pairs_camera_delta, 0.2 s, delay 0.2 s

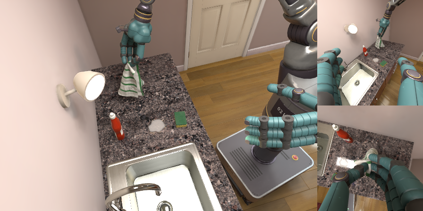R -148 -247 1151, -30 70 65, -48 -70 54, 0, tips 0 -19 233, 37 7 234, 0 9 236, -37 2 234. L 339 8 664, -78 -17 60, 57 -57 59, 202, tips 0 120 232, 37 -117 234, 0 -117 234, -37 -117 234. Camera 1098, -5 -59 -81

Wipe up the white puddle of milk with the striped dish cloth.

R: position x=+2 y=+5 z=+5 thumb thumb_x=+0 thumb_y=+9 thumb_z=-3 index index_x=+0 index_y=-1 index_z=-1 middle middle_x=+0 middle_y=-8 middle_z=-3 ring ring_x=+0 ring_y=-1 ring_z=-1 | L: position x=+0 y=+0 z=+0 rotation rx=+0.0 ry=+0.0 rz=+0.1
